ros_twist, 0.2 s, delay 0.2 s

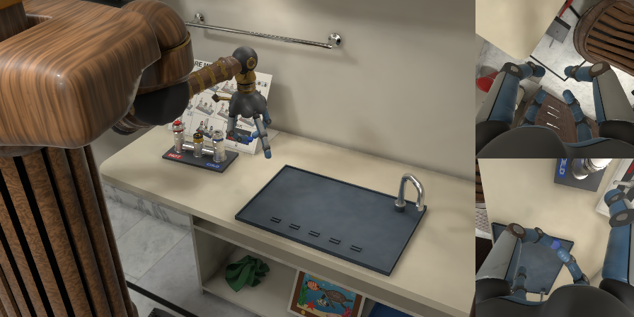R 698 -149 156, -1 -1 -100, 78 -63 0, 17, tips 0 -18 163, 121 0 174, 0 18 163, -121 0 174. L 436 300 275, 0 0 -100, -26 -96 0, 60, tips 0 40 179, 39 0 179, 0 -40 179, -40 0 179. Base. Camera -692 -786 1067, 75 37 -54, 40 -91 -6

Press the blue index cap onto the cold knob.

right_twist: {linear: {x: 0.073, y: 0.217, z: -0.003}, angular: {x: 0.00, y: 0.01, z: 0.61}}
right_gripper: {position: 0.002}
right_thumb: {thumb_x: 0.000, thumb_y: 0.000, thumb_z: 0.000}
right_index: {index_x: 0.000, index_y: 0.000, index_z: 0.000}
right_middle: {middle_x: 0.000, middle_y: 0.000, middle_z: 0.000}
right_ring: {ring_x: 0.000, ring_y: 0.000, ring_z: 0.000}
left_twist: {linear: {x: 0.000, y: 0.000, z: 0.000}, angular: {x: 0.00, y: 0.00, z: 0.00}}
left_gripper: {position: 0.060}
left_thumb: {thumb_x: 0.000, thumb_y: 0.000, thumb_z: 0.000}
left_index: {index_x: 0.000, index_y: 0.000, index_z: 0.000}
left_middle: {middle_x: 0.000, middle_y: 0.000, middle_z: 0.000}
left_ring: {ring_x: 0.000, ring_y: 0.000, ring_z: 0.000}
cmd_vel: {linear: {x: 0.000, y: 0.000}, angular: {z: 0.00}}
